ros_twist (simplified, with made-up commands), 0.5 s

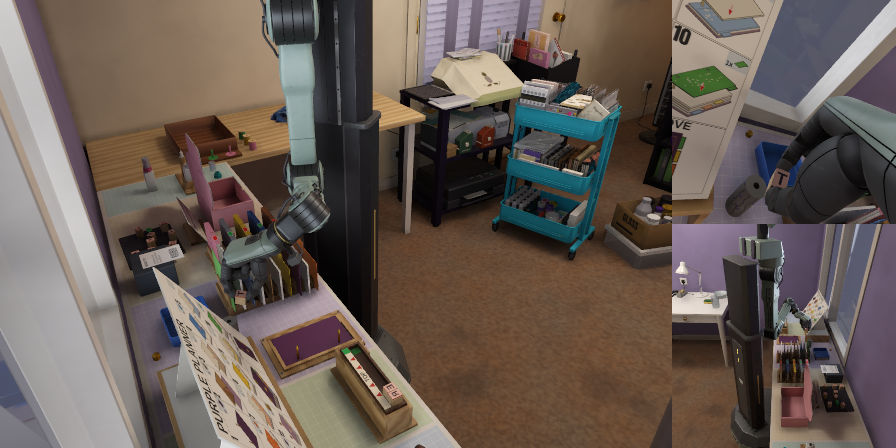R 458 23 166, 9 -19 -98, 36 -91 21, 8, tips 20 37 148, 21 74 150, 8 54 76, -13 52 67. Base. Camera 1169 617 888, -77 -37 -52, -42 91 -4

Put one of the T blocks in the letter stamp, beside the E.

twist: {linear: {x: 0.038, y: 0.278, z: -0.004}, angular: {x: -0.15, y: -0.01, z: 0.57}}
gripper: {position: 0.000}
thumb: {thumb_x: 0.000, thumb_y: 0.000, thumb_z: 0.000}
index: {index_x: 0.000, index_y: 0.000, index_z: 0.000}
middle: {middle_x: 0.000, middle_y: 0.000, middle_z: 0.000}
ring: {ring_x: 0.000, ring_y: 0.000, ring_z: 0.000}
cmd_vel: {linear: {x: 0.000, y: 0.000}, angular: {z: 0.000}}
